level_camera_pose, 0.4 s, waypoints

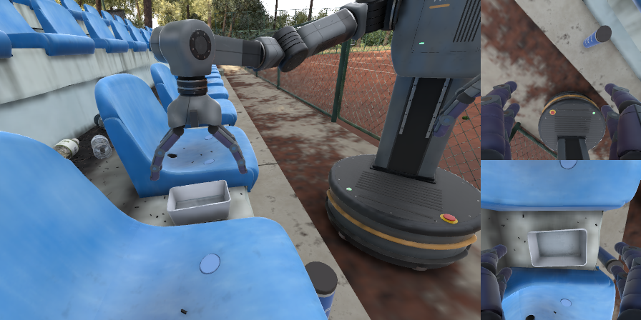R -110 256 460, -6 100 0, 99 5 15, 151, tips 22 -101 168, 22 100 168, -22 100 168, -22 -100 168. L 451 157 357, 0 100 0, -79 0 61, 151, tips 22 88 176, 22 -88 176, -22 -88 176, -22 88 176. Camera 843, -2 46 89, 100 5 0
R472564365494600500599505515151t500500500i500500500m500500500r500500500 L613539339500600500421500561151t500500500i500500500m500500500r500500500

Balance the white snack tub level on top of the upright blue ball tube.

R470570363493600499598507519151
